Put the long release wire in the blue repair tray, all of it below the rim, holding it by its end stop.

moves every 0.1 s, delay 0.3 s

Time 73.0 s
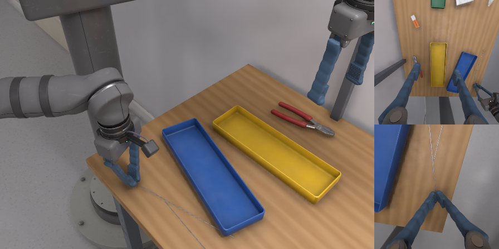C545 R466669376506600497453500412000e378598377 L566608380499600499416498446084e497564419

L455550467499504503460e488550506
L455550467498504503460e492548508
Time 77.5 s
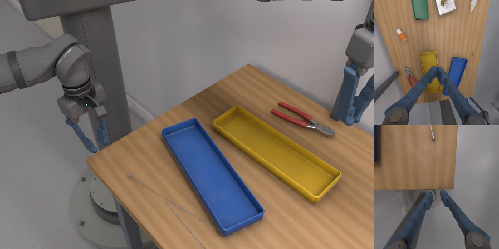C545 R440670405505600495435500424020e359599378 L569609364492600496411491455000e518566425

Le508510504
Le509510504
Le510510505
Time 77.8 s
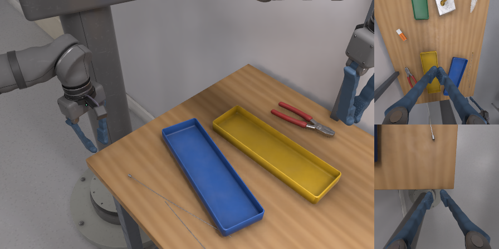C545 R440670405505600495435500424020e359599378 L569609364492600496411491455000e518566425

hold
Le511508506
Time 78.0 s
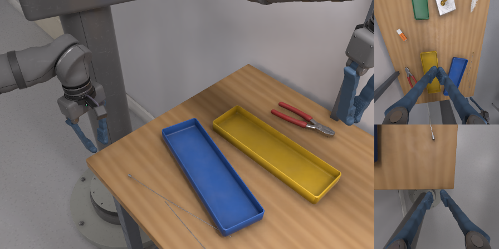C545 R440670405505600495436500424020e359599378 L569609364492600496411491455000e519568426

Le512508506
hold
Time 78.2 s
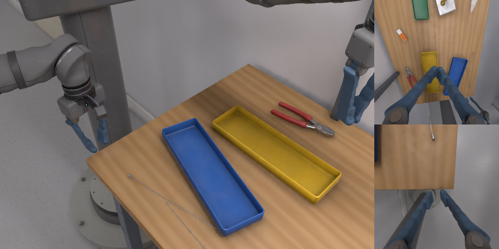C545 R440670405505600495435500424020e359599378 L569609364493600496411491455000e521569426

Le512506507
Le513506507
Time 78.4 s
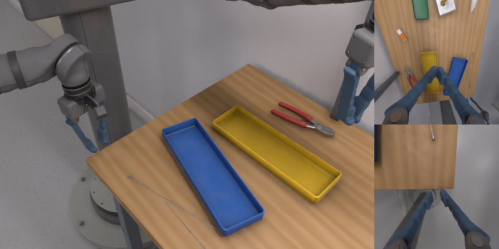C545 R440670405505600495435500424020e359599378 L569608364493600496411491455000e522570427

Le515506508
Le514505508
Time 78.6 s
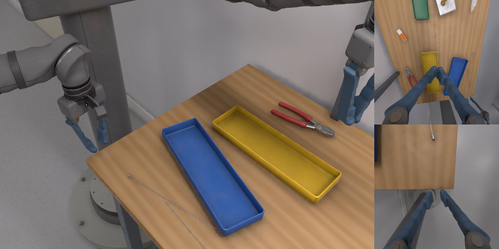C545 R440670405505600495435500424020e359599378 L569609364493600496411492455000e524572428

L500500500e515503509
Le515502509
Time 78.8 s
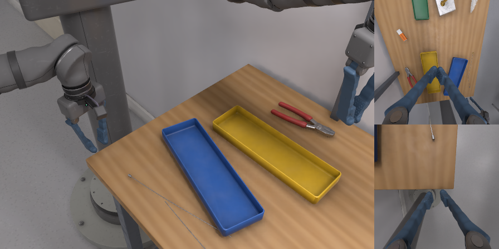C545 R440670405505600495435500424020e359599378 L569608364493600496411492455000e526572429

Le516501510
Le516500510
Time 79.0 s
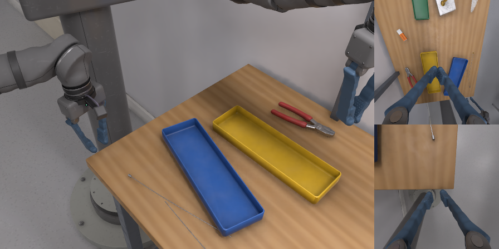C545 R440670405505600495435500424020e359599378 L569609364493600496411492455000e528573430

Le517498511
Le517497511
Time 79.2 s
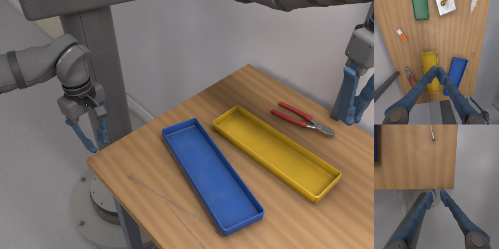C545 R440670405505600495435500424020e359599378 L569609364493600496411492455000e530574432

L500500500e517495511
Le516494511
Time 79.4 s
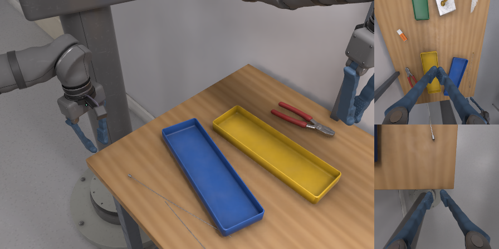C545 R440670405505600495435500424020e359599378 L569609364493600496411492455000e533574433

Le516492511
Le515491511
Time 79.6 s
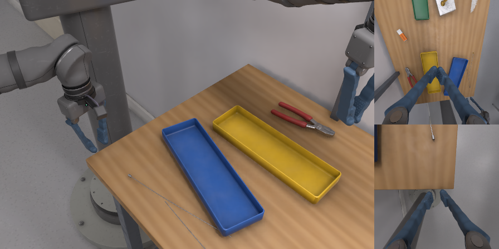C545 R440670405505600495435500424020e359599378 L569609364493600496411492455000e535573435

Le514490511
R501495499500500500480 L496504499500500500540e512495510
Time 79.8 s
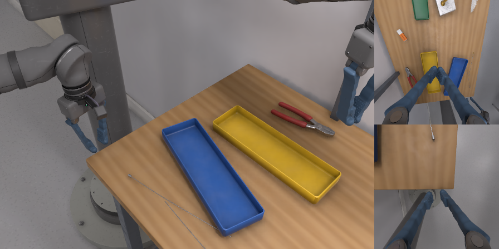C545 R440670405505600495435500424020e359599378 L569609364493600496411492455000e538572437

R502485498 L487512497500500500540e508506507
R508479492 L475523493500501499540
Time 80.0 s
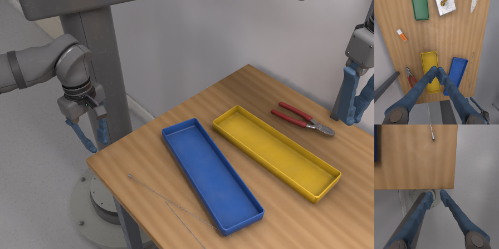C545 R440670405505600495435500424020e359599378 L569609364493600496411492455000e540571438

R518482482 L464534490501501499540
R528490472500499500500 L456540487501500498540
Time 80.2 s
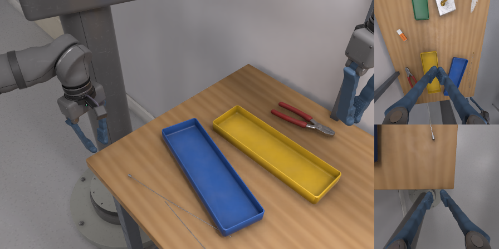C545 R440669405505600495435500424020e359598378 L568609364493600496411492455000e542569440

R534497466 L451544485501500498540e490530497
R537500463500498500500 L449546485501500498540
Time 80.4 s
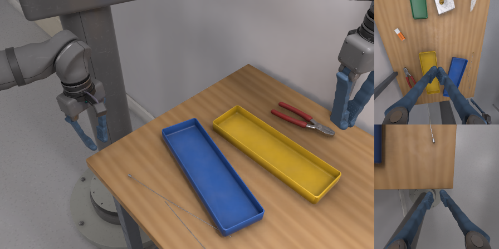C545 R441666404506600495435500424011e359596377 L565612363493600496411492455000e543572441

R537501462e528504500 L449547485501500498540
R538501462 L448547485501500498540
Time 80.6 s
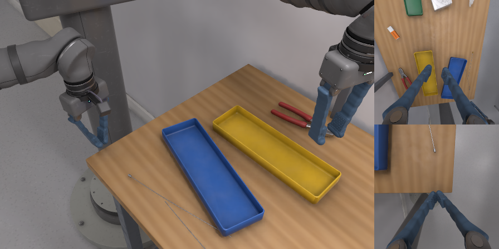C545 R445664400505600495436500423000e362594376 L559618361495600497411494456040e542577441

R538502462500499500500 L449546485501500498529
R536502464 L451547486501501498500
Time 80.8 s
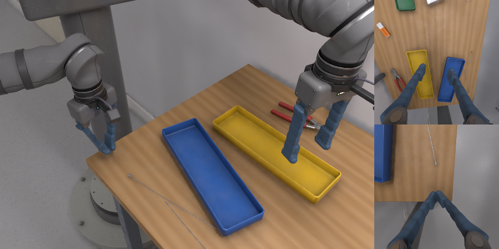C545 R451664394505600496436500423000e367594376 L551625359496600498411496456072e540582440

R532502468499499499500 L457550488e470527490
R524501475499499499500 L466553490501500499500
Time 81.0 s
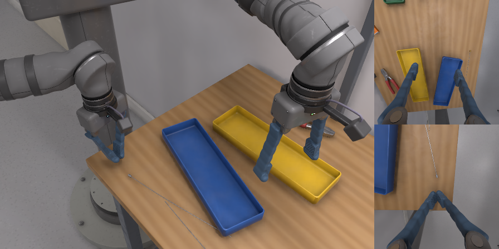C545 R457664388505600496437500422000e371595376 L542633356498600498411497455111e537586439

R514501485 L477555494500500499500
L487553496
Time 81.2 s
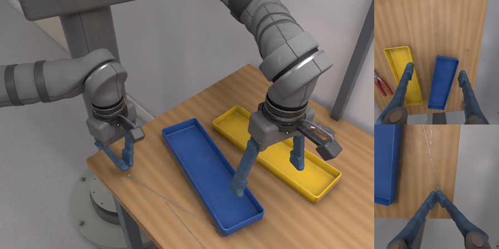C545 R463664382504600496437500422000e377595376 L534640354499600499410499456124e533590437

L494545498
R501500499 L497534499
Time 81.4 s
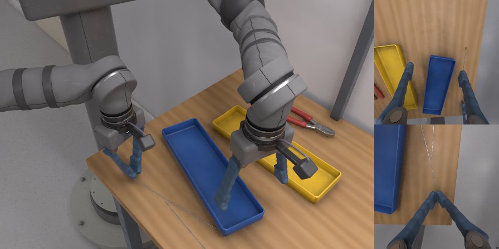C545 R467665378505600496438500422000e381595377 L528649352499600500410499456124e528594435

L499520500
hold
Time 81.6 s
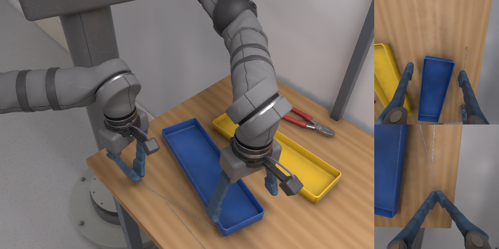C545 R469665376505600496438500422000e382595377 L526655351500600500410500456124e525598435

hold
hold
